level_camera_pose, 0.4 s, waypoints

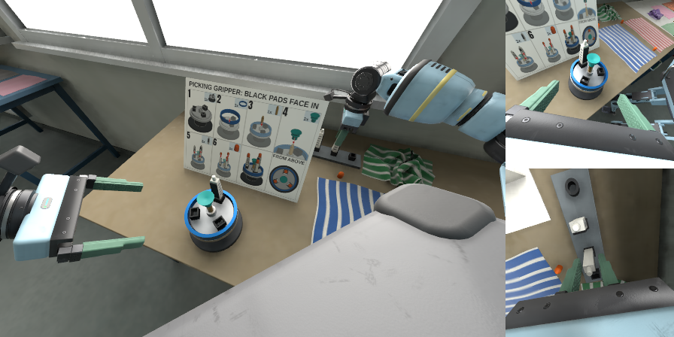R 310 394 469, 0 100 1, 39 -1 92, 31. L -218 291 139, 72 62 32, 41 0 -91, 108. Base. Head -25 50. Camera 1280, 0 77 64, 100 0 0
R577599367500600501539499592031 L446573285572562532541500409108 B500500500 E500500

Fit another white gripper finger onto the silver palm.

R577599367500600500538500592026
